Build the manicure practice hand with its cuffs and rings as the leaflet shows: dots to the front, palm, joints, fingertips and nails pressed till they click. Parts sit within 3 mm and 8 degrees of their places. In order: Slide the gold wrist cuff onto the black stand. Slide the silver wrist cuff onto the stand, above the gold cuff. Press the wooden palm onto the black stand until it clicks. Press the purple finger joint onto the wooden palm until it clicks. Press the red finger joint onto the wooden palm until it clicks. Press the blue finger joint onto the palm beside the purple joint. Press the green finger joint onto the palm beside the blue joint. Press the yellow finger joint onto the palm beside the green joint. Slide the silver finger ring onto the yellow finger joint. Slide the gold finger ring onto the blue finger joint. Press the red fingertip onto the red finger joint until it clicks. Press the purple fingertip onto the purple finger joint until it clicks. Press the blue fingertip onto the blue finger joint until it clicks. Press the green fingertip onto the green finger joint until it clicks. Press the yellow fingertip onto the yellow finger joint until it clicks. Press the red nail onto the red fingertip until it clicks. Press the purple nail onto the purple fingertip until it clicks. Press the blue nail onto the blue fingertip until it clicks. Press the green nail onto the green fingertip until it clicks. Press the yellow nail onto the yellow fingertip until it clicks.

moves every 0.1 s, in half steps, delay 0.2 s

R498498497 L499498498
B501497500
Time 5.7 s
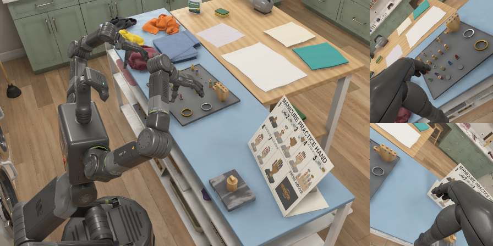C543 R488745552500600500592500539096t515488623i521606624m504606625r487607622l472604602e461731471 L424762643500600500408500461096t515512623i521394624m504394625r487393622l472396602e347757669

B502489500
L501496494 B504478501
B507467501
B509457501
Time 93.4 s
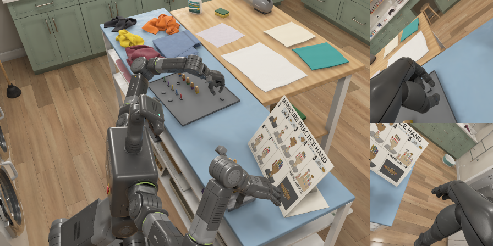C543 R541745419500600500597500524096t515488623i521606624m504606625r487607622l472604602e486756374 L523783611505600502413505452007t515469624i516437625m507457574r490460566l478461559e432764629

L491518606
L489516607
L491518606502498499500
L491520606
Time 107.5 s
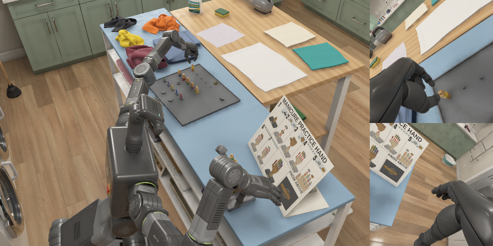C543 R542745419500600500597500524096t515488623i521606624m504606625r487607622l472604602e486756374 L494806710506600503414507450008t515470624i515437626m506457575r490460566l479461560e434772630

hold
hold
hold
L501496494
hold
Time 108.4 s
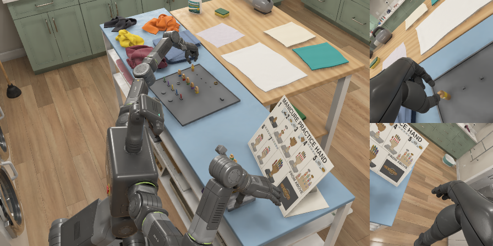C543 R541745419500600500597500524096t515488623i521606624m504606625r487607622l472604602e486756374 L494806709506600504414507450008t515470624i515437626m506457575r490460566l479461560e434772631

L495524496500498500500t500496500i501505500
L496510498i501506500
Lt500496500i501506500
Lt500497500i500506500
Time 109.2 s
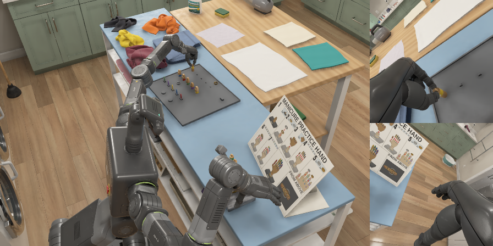C543 R541745419500600500597500524096t515488623i521606624m504606625r487607622l472604602e486756374 L494810709506600504414507449000t515465625i516445626m506457575r490460566l479461560e431775631

L499478496t502488496l501500497
L501458489t502488496i502511496m500500497r500500497l501500497
L503440462m500500497r500500497
L507434434m500500497r500500497l500500498
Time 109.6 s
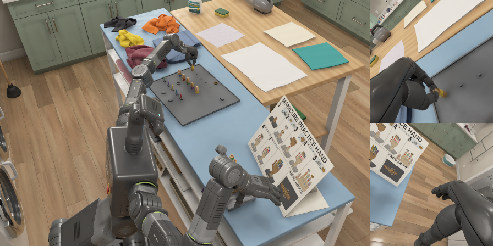C543 R541745419500600500597500524096t515488623i521606624m504606625r487607622l472604602e486756374 L494808709506600504414507449000t515464624i517447626m506457572r490460563l479461557e431774631

L510442409m500500497r500500497l500500498
L515456395
L516470389498502501500m500500497r500499497l500499498
L518474385
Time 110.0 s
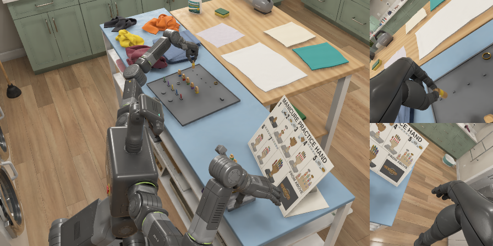C543 R541744419500600500597500524096t515488623i521606624m504606625r487607622l472604602e486756374 L496796694506600504414507449000t515463624i517447626m506456568r490460560l479461554e417776632

L518476385m500500497l500499498
L516478387
L516478384497502500500t502489497m500499498r499499499l500499499
L516480387
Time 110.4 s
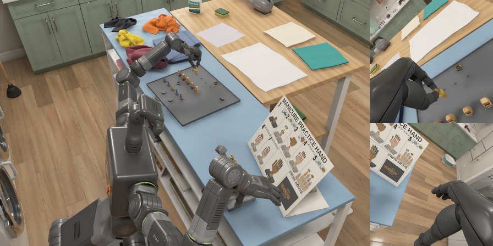C543 R541745419500600500597500524096t515488623i521606624m504606625r487607622l472604602e486756374 L500791671506600504414507449000t515463624i517447626m506456565r490459557l479460552e411779631

L517480388498502501500
L518478385r500498499l500499499
L518478385
L516478387e527476499
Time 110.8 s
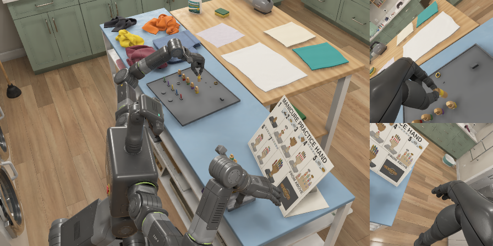C543 R541745419500600500597500524096t515488623i521606624m504606625r487607622l472604602e486756374 L504787647506600504414507450000t515463624i517447626m506455563r490458556l478459551e411778631

L517480388498502501500e533468497
L517478388e537464499
L517478388
L517478388498502501500
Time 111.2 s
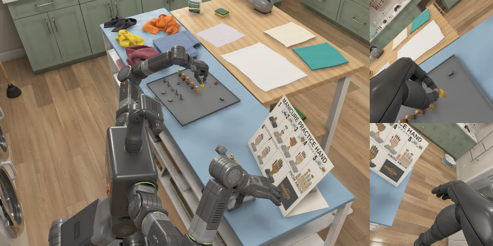C543 R541745419500600500597500524096t515488623i521606624m504606625r487607622l472604602e486756374 L507783623506600504413507450000t515463624i517447626m506455563r490457556l478458551e418772631

L514480388e559450488
L514478388e559442482
L514476388e564438476
L516478389e568440470
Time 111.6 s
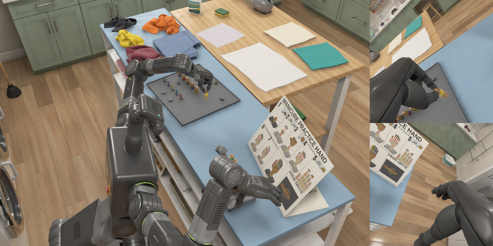C543 R541745419500600500597500524096t515488623i521606624m504606625r487607622l472604602e486756374 L511779603505600503413506451000t515463624i517447626m506455563r490457556l478458551e427765630

L516478389498502501500e571436461
L514476388
L516478389
L514478388
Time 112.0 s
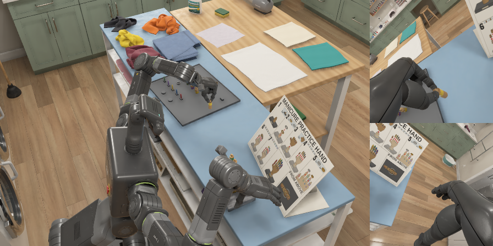C543 R541745419500600500597500524096t515488623i521606624m504606625r487607622l472604602e486756374 L515774576505600503413506452000t515463624i517447626m506455563r490457556l478458551e445748621

L514478388
L516478389e563446424
L514478391497502500500e555448417
L514478391e552456414
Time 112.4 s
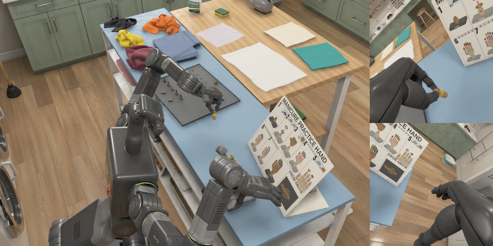C543 R542745418500600500597500524096t515488623i521606624m504606625r487607622l472604602e486756374 L518770555505600503413506452000t515463624i517447626m506455563r490457556l478458551e457740610

L514478391e550462408
L514478391e547466403
L515478392500502500500e540470401
L514480391e535476398
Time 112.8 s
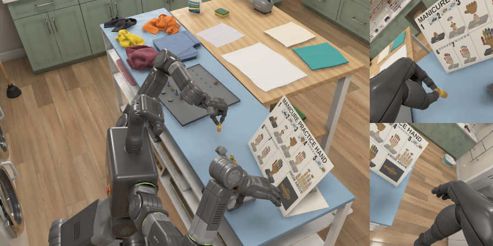C543 R541745418500600500597500524096t515488623i521606624m504606625r487607622l472604602e486756374 L523766529504600502412505452000t515463624i517447626m506455563r490457556l478458551e471728587

L514488391e529484397
L513494396
L510510421
L507520450
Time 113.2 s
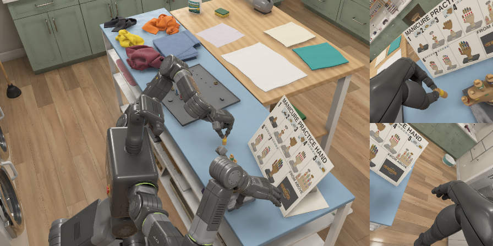C543 R541745418500600500597500524096t515488623i521606624m504606625r487607622l472604602e486756374 L526763505504600503412505453000t515463624i517447626m506455563r490457556l478458551e478724565

L502516476
hold
L497500502
hold
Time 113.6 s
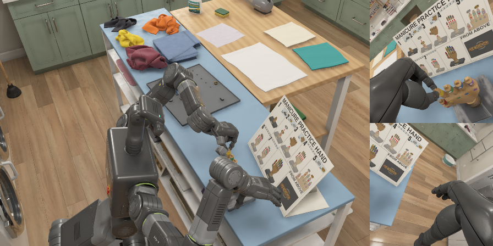C543 R542745418500600500597500524096t515488623i521606624m504606625r487607622l472604602e486755374 L528766495504600503412505453000t515463624i517447626m506455563r490457556l478458551e480725558

hold
Lt503489496
L496498505
hold
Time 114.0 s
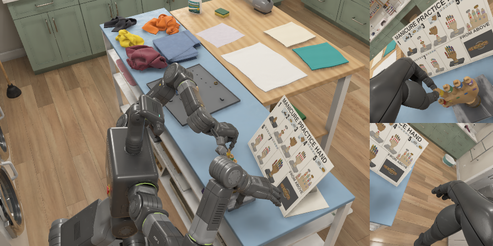C543 R541745418500600500597500524096t515488623i521606624m504606625r487607622l472604602e486755374 L528766495504600502412505453000t515463624i517447626m506455563r490457556l478458551e480725558

hold
hold
hold
L498500504
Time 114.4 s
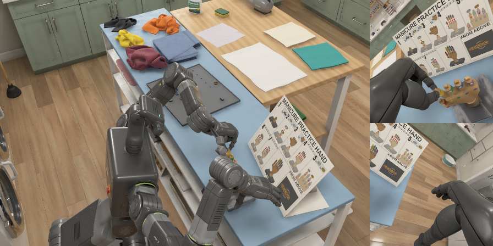C543 R541745418500600500597500524096t515488623i521606624m504606625r487607622l472604602e486755374 L528766496504600502412505453000t516463624i517447626m506455563r490457556l478458551e480725559

L499504506500498500500
L500508503
L498508501
L497508502
L497508502
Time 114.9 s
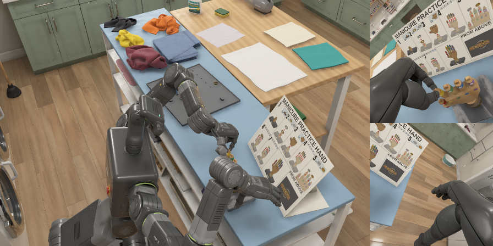C543 R542745418500600500597500524096t515488623i521606624m504606625r487607622l472604602e486756374 L528768496504600502412505452000t516463624i517447626m506455563r490457556l478458551e481726559

L497510502
L498512501
L498514501
L498516501
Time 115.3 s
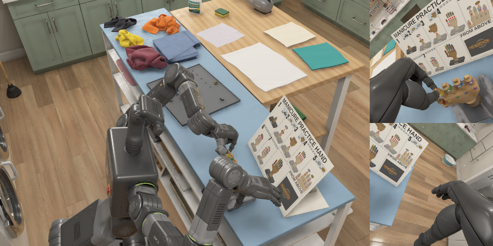C543 R541745418500600500597500524096t515488623i521606624m504606625r487607622l472604602e486755374 L528769496505600502412505452000t516463624i517447626m506455563r490457556l478458551e481726559

L497518502
L496520501
hold
hold
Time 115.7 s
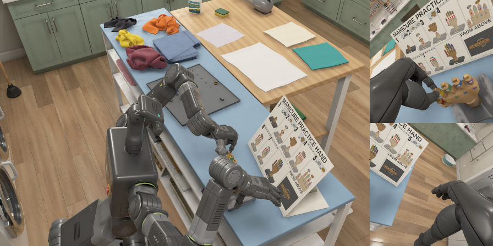C543 R541745418500600500597500524096t515488623i521606624m504606625r487607622l472604602e486756374 L528771496505600502412505452000t516463624i517447626m506455563r490457556l478458551e482727560

L498512501
hold
hold
L496508501
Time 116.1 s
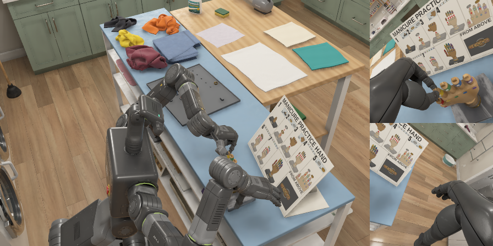C543 R541745418500600500597500524096t515488623i521606624m504606625r487607622l472604602e486756374 L528771496505600502412505452000t516463624i517447625m506455563r490457556l478458551e482727560

L496502501t501492498i501508497
L496500501t500497499i500503499
L497498502500500500500t500501500i500499500
Lt500501500i500499500
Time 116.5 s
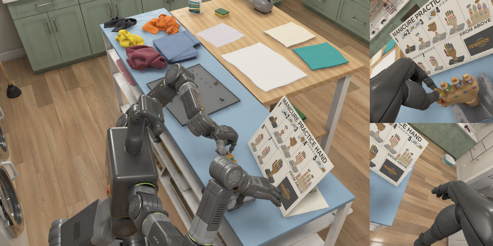C543 R542745418500600500597500524096t515488623i521606624m504606625r487607622l472604602e486756374 L528771496505600502412505452000t516464624i516447625m506455563r490457556l478458551e482727560

Lt500502500i500498500
Lt500502500i500498500
L497496502t500505500i499493500m500500502r500501501l500501501
L497482500t500505500i499491499m500501505r500501502e492490493
L497462500t500503500i499494500m500501504r500502506l501502505e487484490
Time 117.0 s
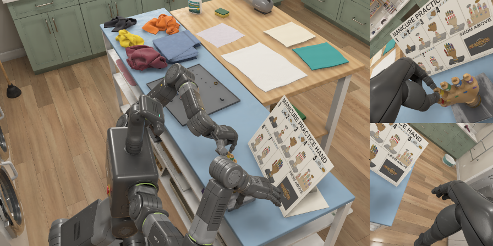C543 R541745418500600500597500524096t515488623i521606624m504606625r487607622l472604602e486755374 L528771496505600502412505452001t515466624i516445626m506455563r490457556l478458551e482727560

L497440500t499500500m500502505r500501504l501501503e482480486
L497426502t500498500m500502504l501501505
L497426502m500501504r500502503l500501504
L497438502t500499500r500502504l500501504
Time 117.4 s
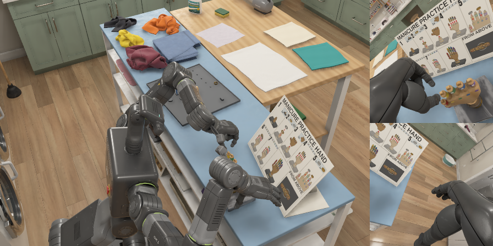C543 R541745418500600500597500524096t515488623i521606624m504606625r487607622l472604602e486756374 L528760496504600502412505452007t515469624i515437626m506458570r490459561l478460555e478723558

L497464502
Lm500499501r500500502
Lm500499501r500499501
L498498501m500499501r500499501
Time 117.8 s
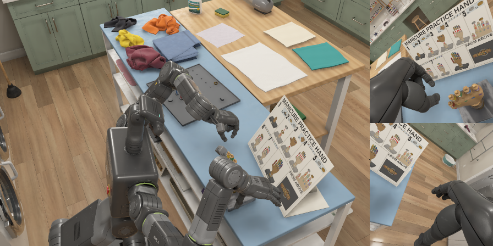C543 R541745418500600500597500524096t515488623i521606624m504606625r487607622l472604602e486755374 L528751496504600502412505452006t515469624i515437626m506458573r490461565l478461559e476721556

Lm500499501
Lm500499501
L497498502t500505501i499494501
Lt500518503i499480502
Lt500532501i499467500
Lt500536498i500466497
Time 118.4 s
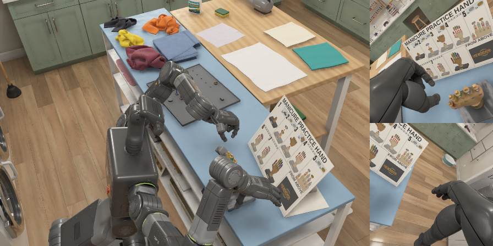C543 R541745418500600500597500524096t515488623i521606624m504606625r487607622l472604602e486755374 L528751496505600502412505452017t515475626i515429627m506456574r490460566l478461559e476721556

Lt500526496i501478496
hold
hold
hold
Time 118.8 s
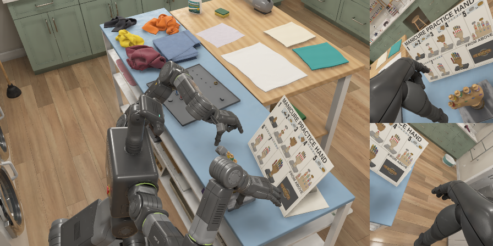C543 R541745418500600500597500524096t515488623i521606624m504606625r487607622l472604602e486755374 L528751496505600502412505452070t515511623i515396624m506456574r490460566l478461559e476721556

hold
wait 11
L492488519t500493502i500502501
L485480542500498500500t500487502i500507501
L476488574498492497500t500485500i500512501
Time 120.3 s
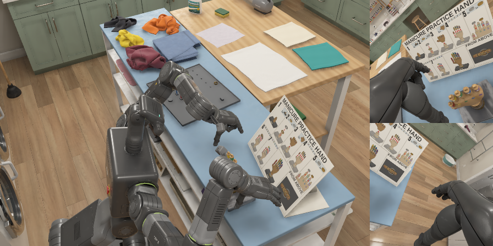C543 R542745418500600500597500524096t515488623i521606624m504606625r487607622l472604602e486755374 L528751497504600502412505452069t515511623i515397625m506456574r490460566l478461559e476721557

L469508597495484494500t500488496i500512496e474500588
L466524610494482495500t500491491i500511491e469506600
L466530607494484495500t501489484i500511484
L466532607496484495500t501491486i501511486
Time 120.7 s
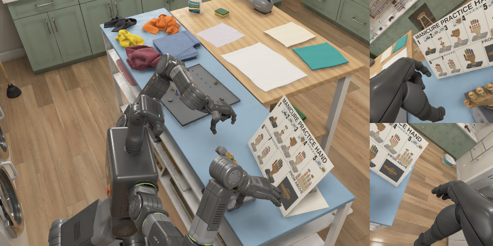C543 R541745419500600500597500524096t515488623i521606624m504606625r487607622l472604602e486755374 L522752515508600500417506444043t515493620i515414621m506456574r490460566l478461559e471721575

L466534607496484495500t501489491i501510492
L468534606496484495500t499497499i499499500e456532590
L466534607496484495500t500495499i500503499m500500499r500500499l501500499e449536588
L463534607496486495500i501505499m500501500r500500501l501500500e445542583
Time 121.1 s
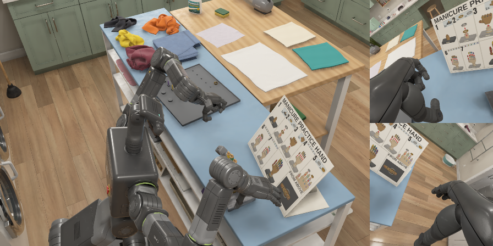C543 R541745418500600500597500524096t515488623i521606624m504606625r487607622l472604602e486756374 L517758535512599497423507436025t517481607i516426608m506456574r490460566l478461559e465725590

L465534605495486496500i501502499m500500501r500500501e443550580
L468534606496484498500t500498500i500503500m500500501e439554575
L467534608498484497500i500502500e434562571
L468532606496486495500e429566565
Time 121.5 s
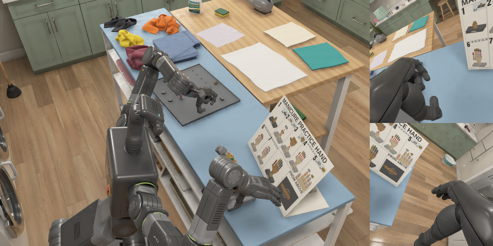C543 R541745418500600500597500524096t515488623i521606624m504606625r487607622l472604602e486756374 L509767560516599495432507427020t516478606i517428608m506456575r490460566l479461559e450738613

L465534605496486495500t500500499i500503499m500500499r500500499e422572560
L465534605496484495500t501499500i500500501r500499500
L465536605496484495500i500499500
L467536604496484495500
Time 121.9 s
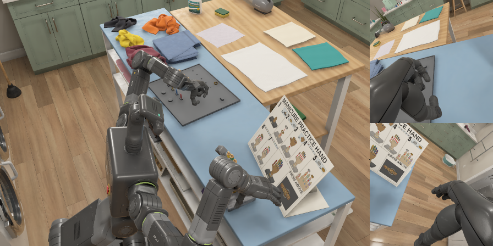C543 R541745419500600500597500524096t515488623i521606624m504606625r487607622l472604602e486756374 L502775582520598494441507420018t516477606i517431607m506456574r490460566l479461559e434753626

L467534604496486495500m500500501
L467534604496486495500
L466534607496484495500r500501500
L468534606496484495500
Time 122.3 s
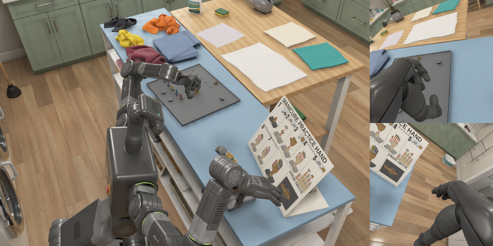C543 R541745419500600500597500524096t515488623i521606624m504606625r487607622l472604602e486756374 L496782604524597493450506414017t517476607i517430607m506456574r490459566l479461559e416771631

L467534604496484495500
L467534604498484494500e435562484
L468534603497484492500e443560481
L469536604495484494500e453552481
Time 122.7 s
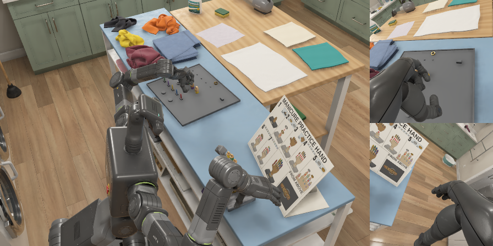C543 R541745419500600500597500524096t515488623i521606624m504606625r487607622l472604602e486756374 L489790626528596493460505408017t517476607i517430607m506456575r490460566l479461559e401785629

L468534606496484495500e455542481
L467534604496486495500e463532481
L468534603496484495500e473528485
L470536602498484494500
